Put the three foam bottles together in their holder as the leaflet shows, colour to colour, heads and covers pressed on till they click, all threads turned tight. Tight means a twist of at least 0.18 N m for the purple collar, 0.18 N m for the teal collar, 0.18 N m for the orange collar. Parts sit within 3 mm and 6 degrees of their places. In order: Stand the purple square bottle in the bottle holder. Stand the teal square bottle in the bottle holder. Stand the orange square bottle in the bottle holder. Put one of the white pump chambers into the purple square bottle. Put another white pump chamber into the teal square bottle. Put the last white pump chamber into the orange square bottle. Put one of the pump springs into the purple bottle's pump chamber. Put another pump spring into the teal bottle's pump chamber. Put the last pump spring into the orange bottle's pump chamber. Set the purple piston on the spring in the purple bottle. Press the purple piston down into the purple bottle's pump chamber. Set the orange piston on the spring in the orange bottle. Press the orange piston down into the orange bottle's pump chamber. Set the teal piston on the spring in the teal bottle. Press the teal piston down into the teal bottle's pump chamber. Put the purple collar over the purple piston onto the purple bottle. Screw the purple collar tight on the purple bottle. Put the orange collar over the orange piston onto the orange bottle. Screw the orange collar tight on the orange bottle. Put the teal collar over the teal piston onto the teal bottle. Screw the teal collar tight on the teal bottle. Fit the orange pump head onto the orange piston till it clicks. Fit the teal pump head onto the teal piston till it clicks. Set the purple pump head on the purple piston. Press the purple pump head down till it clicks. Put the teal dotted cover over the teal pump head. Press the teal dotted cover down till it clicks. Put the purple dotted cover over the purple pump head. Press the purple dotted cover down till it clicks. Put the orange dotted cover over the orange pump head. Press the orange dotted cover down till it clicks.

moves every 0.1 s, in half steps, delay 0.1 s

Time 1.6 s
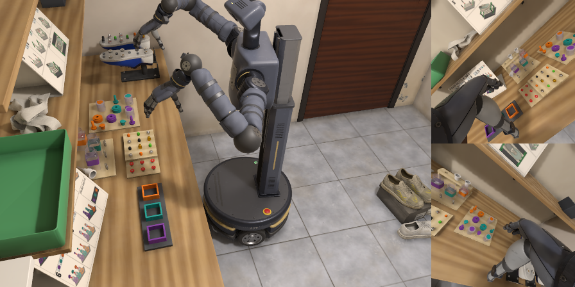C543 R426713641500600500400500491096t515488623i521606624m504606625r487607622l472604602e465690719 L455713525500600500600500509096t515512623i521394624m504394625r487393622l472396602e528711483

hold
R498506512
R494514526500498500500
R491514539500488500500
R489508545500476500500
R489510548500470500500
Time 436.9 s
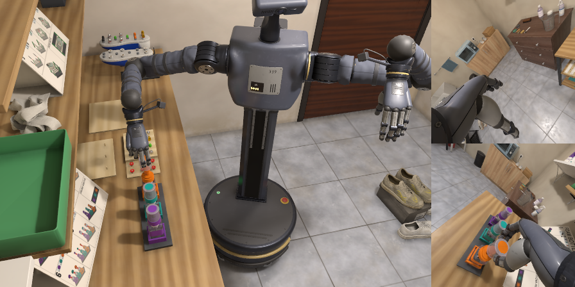C543 R438745492501600498524498403034t515520624i523568626m507569625r490543556l478542551e418712594 L624679466500600500515500599096t515512623i521394624m504394625r487393622l472396602e682676528

R501538496e499496502
R501534496e499496502
R501526498
R500514500
hold
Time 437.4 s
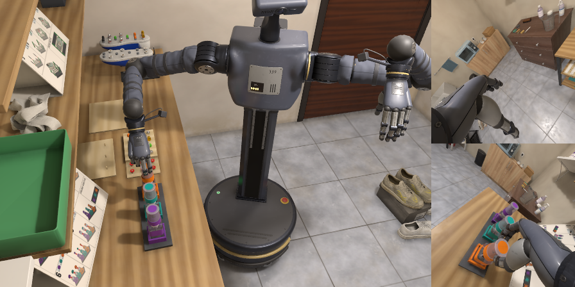C543 R438754492501600498524498403035t515518624i523569626m507570625r490543556l478542551e418712594 L624678466500600500515500599096t515512623i521394624m504394625r487393622l472396602e682676528

hold
hold
hold
R500500500
hold
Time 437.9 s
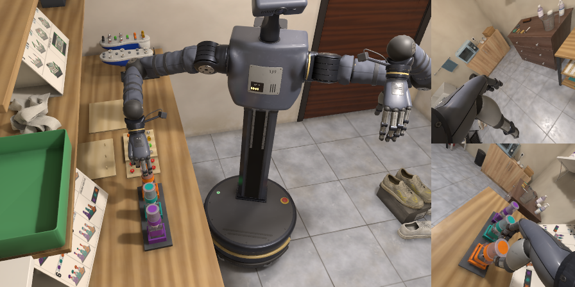C543 R438755492501600498524498403036t515518624i523569626m507570626r490543556l478542551e418712594 L624679466500600500515500599096t515512623i521394624m504394625r487393622l472396602e682676528

Rt500512498i500495499m500494498
Rt500501500i500499500m500499500
Rt500499500i500501500m500501500
Rt500498500i499503500m500503500
Rt500497500i500504500m500504500
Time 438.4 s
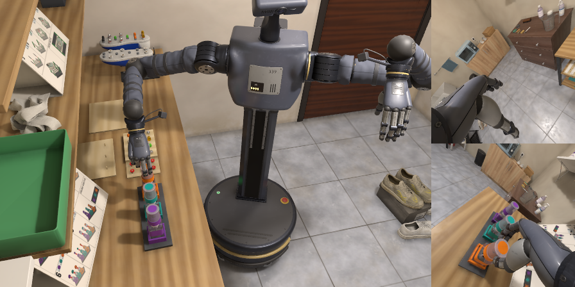C543 R438755492501600498524498403039t514516624i524570626m507571626r490543556l478542551e418712594 L624679466500600500515500599096t515512623i521394624m504394625r487393622l472396602e682676528

Rt500495500i500510500m500508500r500499502l500499501
Rt501497500i500508500r500498504l500499504
Rt501501500r500497505l500499503
Rr500499506l501499505
Rt500502500
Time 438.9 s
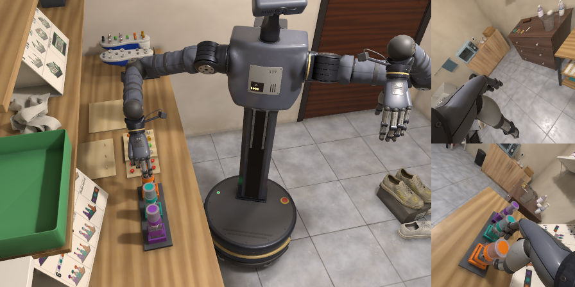C543 R438755492501600498524498403051t515513624i523579626m507579626r490540560l478540554e418712594 L624679466500600500515500599096t515512623i521394624m504394625r487393622l472396602e682676528

Rr500500504l500500503
Rl500500502
R500492500r500500502
R500476500
R499466502i500499499r500500501l501500501
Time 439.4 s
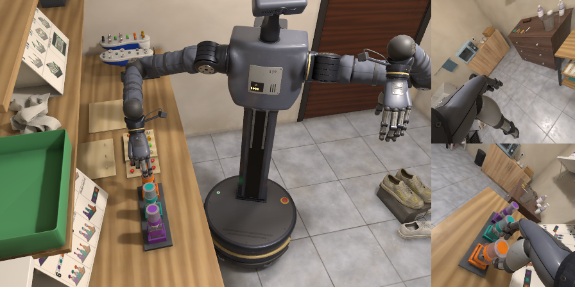C543 R438754492501600498524498403050t515514624i523579626m507580626r490540565l478540558e418712594 L624679466500600500515500599096t515512623i521394624m504394625r487393622l472396602e682676528

R499468504
R497478513l501499501
R493488528
R489496535
R489500532
